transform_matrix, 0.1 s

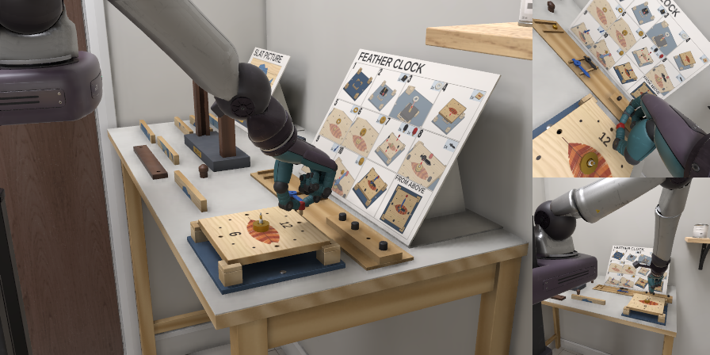R 462 -190 64, 1 -1 -100, 91 42 1, 2, tips 17 34 106, 18 57 108, 7 45 63, -10 43 55, -22 42 51. Base. Camera 240 -1010 410, 19 93 -32, 98 -20 -2
matrix: -0.421 0.907 0.014 0.462 0.907 0.421 -0.005 -0.190 -0.011 0.010 -1.000 0.064; gripper: 0.002; thumb: 0.017 0.034 0.106; index: 0.018 0.057 0.108; middle: 0.007 0.045 0.063; ring: -0.010 0.043 0.055; little: -0.022 0.042 0.051
base: 0.000 0.000 0.000

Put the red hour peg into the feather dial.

matrix: -0.421 0.907 0.005 0.459 0.907 0.421 0.000 -0.189 -0.003 0.004 -1.000 0.057; gripper: 0.000; thumb: 0.018 0.041 0.102; index: 0.019 0.049 0.104; ring: -0.010 0.044 0.055
